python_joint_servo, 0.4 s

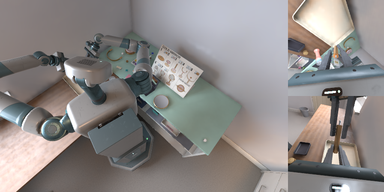R joints 66 35 -65 99 108 -65 -50, 588 1 230, -13 78 -61, 98 20 5, 20. L joints 116 37 -122 117 106 -30 140, 578 38 275, 17 -59 -79, 91 -21 35, 36. Torso joints 705. Base. Camera -281 -31 1110, 38 -24 -89, -53 -84 0
right.servo_j([1.153, 0.610, -1.127, 1.719, 1.888, -1.127, -0.878])
right.gripper.move(0.020)
left.servo_j([2.028, 0.651, -2.123, 2.040, 1.844, -0.530, 2.447])
left.gripper.move(0.036)
torso.move(0.705)
base.move(0.000, 0.000, 0.000)

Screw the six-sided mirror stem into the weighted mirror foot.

right.servo_j([1.153, 0.611, -1.127, 1.723, 1.883, -1.123, -0.879])
right.gripper.move(0.045)
left.servo_j([2.027, 0.651, -2.121, 2.038, 1.848, -0.533, 2.443])
left.gripper.move(0.007)
base.move(0.000, 0.000, 0.001)
